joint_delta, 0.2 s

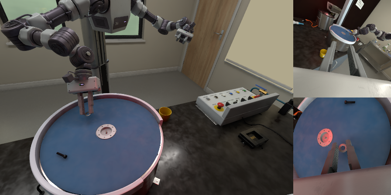R joints -44 60 44 119 -61 -55 -38, 340 -625 229, 43 -54 -72, -87 -46 -17, 22. L joints 52 36 -43 91 -54 33 -118, 536 11 403, -2 -99 -11, -97 0 22, 32. Torso joints 867. Camera 661 -908 610, -25 77 -59, 92 37 9

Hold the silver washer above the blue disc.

R533517526511431591659492 L504450493495497429597501
